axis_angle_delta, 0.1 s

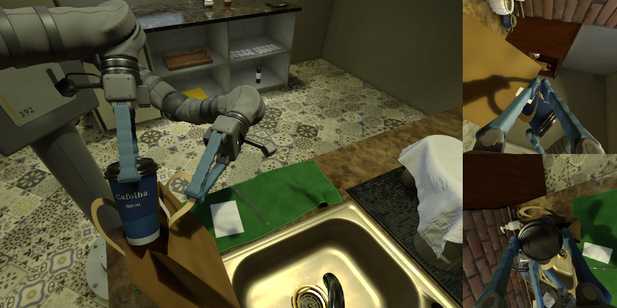R 577 -83 367, 39 -51 -77, -64 45 -62, 91. L 689 -47 332, 11 -98 -17, 2 -17 98, 1. Camera 889 -241 684, -38 62 -69, 86 51 -2

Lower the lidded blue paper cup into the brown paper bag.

right position: 0.1 -0.2 1.3; rotation: -0.79 -0.60 -0.10 0.2; gripper: 8.0
left position: 0.1 -0.3 1.2; gripper: 0.0
